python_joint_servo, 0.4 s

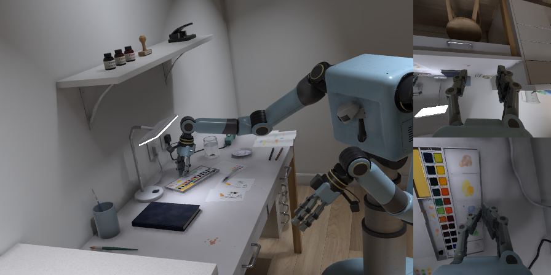R joints 44 39 58 32 -87 137, 584 -597 19, 25 -6 -97, 37 -92 16, 2. L joints 18 7 129 -152 98 159, 512 178 126, 61 -36 -71, 57 82 7, 61. Torso joints 327. Camera 1112 1073 781, -35 -88 -33, -90 41 -15
right.servo_j([0.774, 0.689, 1.016, 0.560, -1.521, 2.393])
right.gripper.move(0.002)
left.servo_j([0.321, 0.119, 2.244, -2.660, 1.710, 2.783])
left.gripper.move(0.061)
torso.move(0.327)

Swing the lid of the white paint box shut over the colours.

right.servo_j([0.749, 0.694, 1.082, 0.542, -1.531, 2.420])
right.gripper.move(0.000)
